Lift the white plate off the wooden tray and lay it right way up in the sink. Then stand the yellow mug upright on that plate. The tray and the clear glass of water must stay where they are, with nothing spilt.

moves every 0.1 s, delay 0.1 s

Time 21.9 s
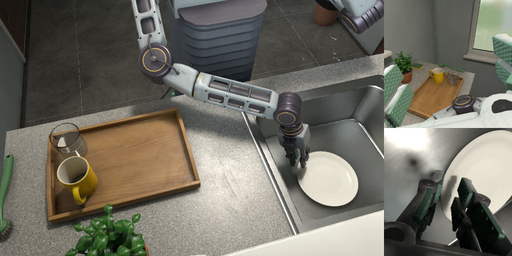C556 R588726370536591480579458456022e474665419 L525584428420507441442469575112e637655465

hold
hold
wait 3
R498498501
hold
hold
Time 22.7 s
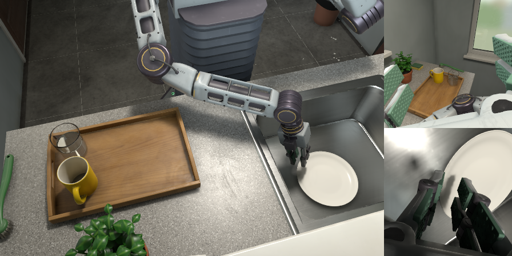C556 R588725370536591480579459455022e474664418 L525584428420507441442468575112e637655465

hold
R497491501500503499540
R494482502501507499540
R489472502502511498540
R485465502503514496540
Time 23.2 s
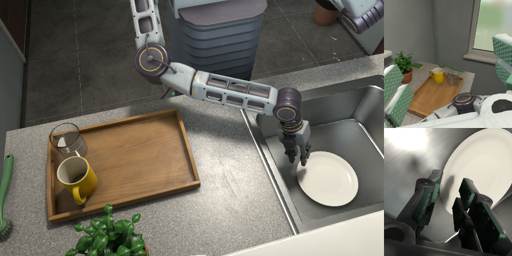C556 R587721370536591479577458452033e472664418 L525584428420507441442468575112e637655465

R483461502503517496540
R481460502503518496527
R479461501503518496500e483496498
R476462500503519496500e483498499
R475465500504519496500e482496499
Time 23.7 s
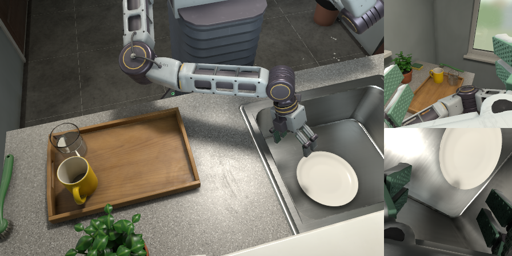C556 R578702371536589473555456429098e461661415 L525584428420507441442468575112e637655465

R473466499503518495500e481496499
R470468498503518495500e479496500
R468471498503519495500
R465473498503519496500
R462476497503518496500
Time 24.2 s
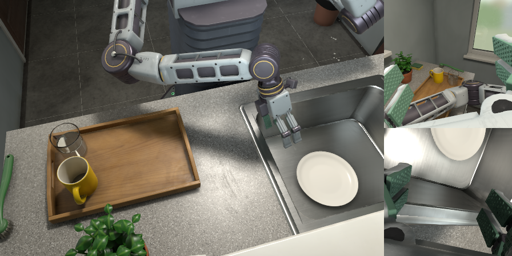C556 R563685370534588466524457413098e450659415 L524584428420507441442468575112e637655465

R459478495503518495500
R456482494503518495500
R452486493503519495500
R449489492503519495500
R446491491502518495500
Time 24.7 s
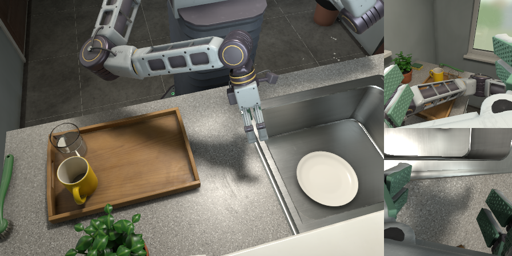C556 R541675366530587460490461408098e434657418 L524584428420507441442468575112e637655465

R444493491502518495500
R444493491502518494500
R445493491502518494500
R445492491502518494500
R445492491501518494500
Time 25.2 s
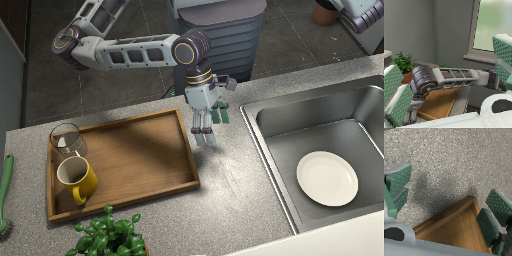C556 R512671361525585454456468416098e412655428 L524584428420507441442469575112e637655465

R445492491501518494500
R445493491501518494500
R445492491501518494500
R445492491501518494500
R445492491501518494500
